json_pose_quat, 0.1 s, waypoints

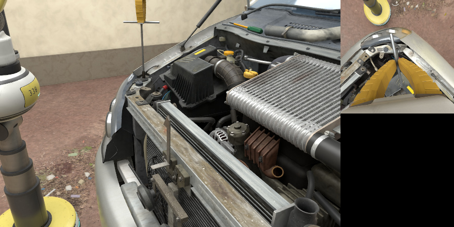R 617 193 1293, 0 0 -100, 9 100 0, 5. Camera 755 -1155 1480, -1 90 -43, 100 1 0
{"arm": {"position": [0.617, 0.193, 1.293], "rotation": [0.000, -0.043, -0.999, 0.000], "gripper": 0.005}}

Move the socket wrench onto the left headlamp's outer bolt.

{"arm": {"rotation": [0.001, -0.043, -0.999, 0.000], "gripper": 0.015}}
